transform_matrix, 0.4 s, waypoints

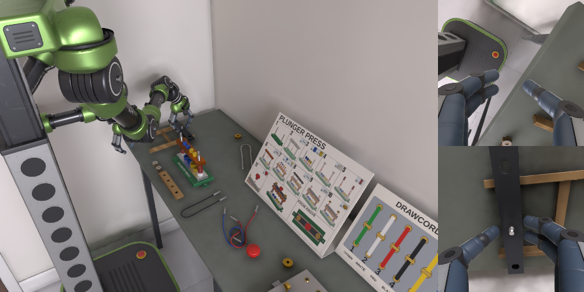R 490 259 818, 0 0 -100, -100 0 0, 33, tips 0 -24 144, 12 25 146, -12 25 146. L 218 249 810, 0 0 -100, 91 41 0, 33, tips 0 26 146, 12 -25 146, -12 -25 146. Base. Camera -43 -1072 1679, 39 72 -57, 87 -50 -4
right matrix: 0.001 -1.000 0.000 0.490 -1.000 -0.001 0.003 0.259 -0.003 0.000 -1.000 0.818; gripper: 0.033; thumb: 0.000 -0.024 0.144; index: 0.012 0.025 0.146; middle: -0.012 0.025 0.146
left matrix: -0.406 0.914 -0.001 0.218 0.914 0.406 0.002 0.249 0.002 0.000 -1.000 0.810; gripper: 0.033; thumb: 0.000 0.026 0.146; index: 0.012 -0.025 0.146; middle: -0.012 -0.025 0.146
base: 0.000 0.000 0.000

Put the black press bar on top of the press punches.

right matrix: 0.001 -1.000 0.001 0.491 -1.000 -0.001 0.004 0.259 -0.004 -0.002 -1.000 0.809; gripper: 0.041; thumb: 0.000 -0.030 0.145; index: 0.012 0.028 0.147; middle: -0.012 0.029 0.147
left matrix: -0.406 0.914 0.000 0.218 0.914 0.406 0.002 0.249 0.002 0.001 -1.000 0.810
